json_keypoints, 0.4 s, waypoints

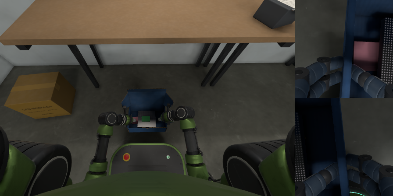R 374 -125 325, 16 0 -99, 0 -100 0, 4, tips 0 -11 145, 12 10 147, -12 10 146. L 374 129 323, 29 0 -96, 0 -100 1, 4, tips 0 13 144, 12 -8 146, -12 -7 146. Base. Head 0 60. Camera 98 0 1118, 50 0 -87, 0 -100 0
{"right": {"points": [354.3, -124.3, 442.9, 374.1, -113.0, 324.5, 374.1, -136.6, 324.6], "thumb": [0.0, -11.0, 144.7], "index": [11.5, 9.6, 146.7], "middle": [-11.5, 9.8, 146.0]}, "left": {"points": [338.8, 129.2, 438.0, 373.6, 116.9, 323.2, 373.5, 140.6, 323.1], "thumb": [0.0, 13.2, 144.5], "index": [11.5, -7.7, 145.8], "middle": [-11.5, -7.4, 145.7]}, "base": [0.0, 0.0, 0.000], "head": [-0.001, 1.049]}

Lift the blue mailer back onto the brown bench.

{"right": {"points": [353.9, -124.4, 478.9, 373.9, -114.8, 360.5, 373.9, -134.8, 360.6], "thumb": [0.0, 9.0, 134.6], "index": [11.5, -10.3, 136.7], "middle": [-11.5, -7.2, 138.0]}, "left": {"points": [338.4, 129.4, 474.4, 373.4, 118.7, 359.7, 373.4, 138.7, 359.6], "thumb": [0.0, -7.9, 134.4], "index": [11.5, 9.3, 136.8], "middle": [-11.5, 8.7, 137.6]}, "base": [0.2, -0.1, 0.000]}
